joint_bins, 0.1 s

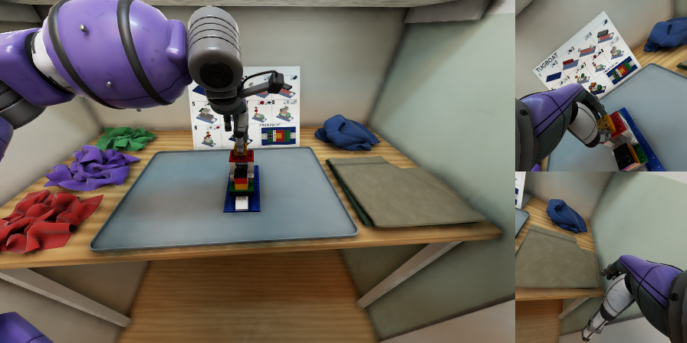R joints 131 78 -73 116 -106 83 -134, 513 -335 165, 0 0 -100, 99 -14 0, 96, tips 15 -12 123, 21 106 124, 4 106 125, -13 107 122. L joints 148 53 -97 118 70 -91 86, 539 201 152, 0 0 -100, -93 -38 0, 25, tips 16 -26 124, 24 -66 125, 7 -66 125, -10 -42 56. Torso joints 277. Base. Head 21 39. Camera 204 30 369, 72 27 -63, 35 -94 0

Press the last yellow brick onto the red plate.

128 128 128 128 128 128 128 255 128 128 128 128 128 128 128 128 128 128 128 128 128 128 128 128 128 128 128 28 128 128 128 128 128 128 128 128 128 128 128 128 128 128 128 128 128 128
